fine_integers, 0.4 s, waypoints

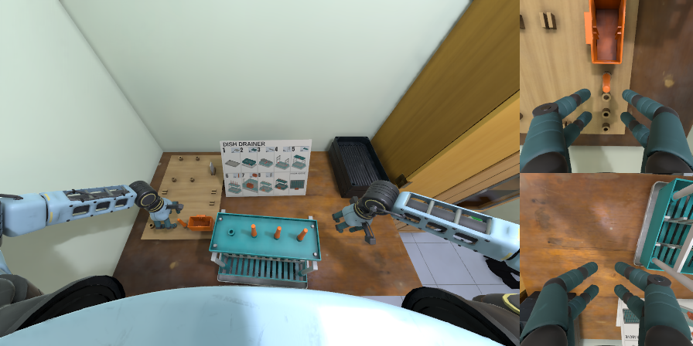R 334 -299 209, 0 0 -100, -9 100 0, 22, tips 19 -19 131, 19 19 131, -19 19 131, -19 -19 131. L 371 382 118, 0 0 -100, -100 -4 0, 42, tips 18 29 131, 19 -29 131, -19 -29 131, -19 29 131. Base. Camera 124 2 830, 57 2 -82, 3 -100 0
33354,-29888,20900,-1375,31359,-20,2176,1857,-1902,13107,1857,1893,13094,-1857,1920,13088,-1857,-1894,13080,37064,38240,11828,22642,-21777,105,4151,1806,2879,13077,1857,-2892,13099,-1857,-2891,13111,-1857,2887,13093,0,0,0

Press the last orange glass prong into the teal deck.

33358,-29899,20891,-1374,31367,-12,2190,1857,-1902,13030,1857,1957,13093,-1857,1939,13091,-1857,-1969,13078,37066,38032,10906,22632,-21794,119,3542,1906,2479,13077,1857,-2392,13099,-1857,-2391,13111,-1857,2387,13093,-5,14,-1
